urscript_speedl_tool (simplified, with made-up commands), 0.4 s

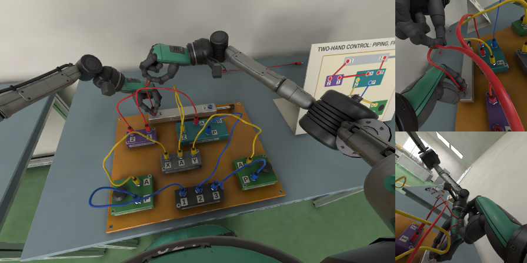R -137 318 412, -67 73 -13, -72 -68 -15, 0, tips 18 39 107, 19 52 108, 7 45 63, -10 43 56, -22 42 51. L -150 444 412, 19 98 -12, -82 9 -56, 2, tips 16 -38 124, 24 -52 124, 5 -58 125, -10 -43 56, -22 -42 51. Base. Head -11 49. Camera 1314, 2 81 58, 100 -2 0

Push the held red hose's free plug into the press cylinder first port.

right: speedl(in_tool([0.000, 0.000, 0.000, 0.00, 0.00, 0.00]), a=5)
right: rq_move(255)
right: set_thumb([0.000, 0.000, 0.000])
right: set_index([0.000, 0.000, 0.000])
right: set_middle([0.000, 0.000, 0.000])
right: set_ring([0.000, 0.000, 0.000])
right: set_little([0.000, 0.000, 0.000])
left: speedl(in_tool([0.002, 0.000, -0.004, 0.00, 0.00, 0.00]), a=5)
left: rq_move(255)
left: set_thumb([-0.004, 0.014, 0.006])
left: set_index([0.001, -0.008, 0.005])
left: set_middle([0.000, -0.004, 0.002])
left: set_ring([0.000, 0.000, 0.000])
left: set_little([0.000, 0.000, 0.000])
set_base([0.000, 0.000, 0.000])
set_head([0.00, 0.00])
